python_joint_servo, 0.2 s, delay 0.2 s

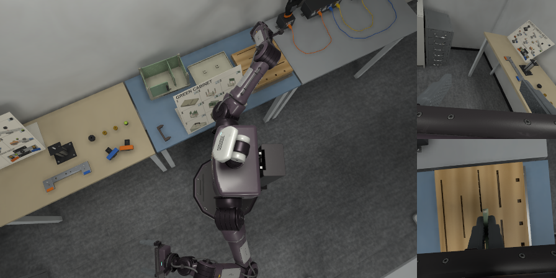R joints 47 141 -116 78 -44 21 11, -221 -728 1000, -32 -16 -93, -43 90 0, 5. L joints -26 45 68 143 -74 -10 -67, 425 371 1180, 90 -13 -41, 2 -95 33, 110. Torso joints 762. Base. Camera 173 215 2406, -2 -27 -96, -100 1 2
right.servo_j([0.829, 2.457, -2.033, 1.361, -0.760, 0.364, 0.189])
right.gripper.move(0.005)
left.servo_j([-0.459, 0.789, 1.189, 2.495, -1.292, -0.178, -1.167])
left.gripper.move(0.110)
torso.move(0.762)
base.move(0.000, 0.000, 0.000)

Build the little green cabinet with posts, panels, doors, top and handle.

right.servo_j([0.740, 2.451, -1.810, 1.585, -0.873, 0.264, 0.383])
right.gripper.move(0.000)
left.servo_j([-0.459, 0.789, 1.189, 2.494, -1.292, -0.177, -1.168])
